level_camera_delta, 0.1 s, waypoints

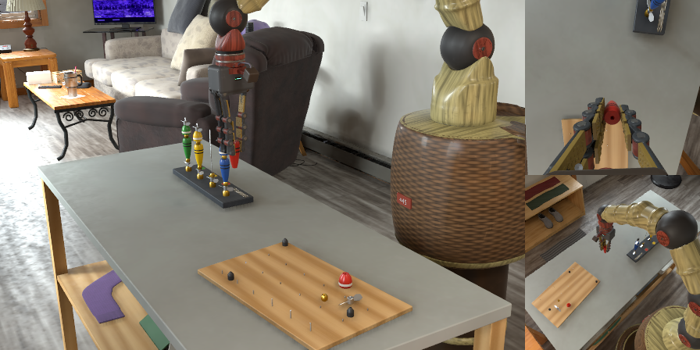R -75 405 1461, 0 100 0, 80 0 61, 22. Base. Camera 628, -1 31 95, 100 3 0

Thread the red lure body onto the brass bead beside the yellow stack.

R485490551501500500478 B500500500
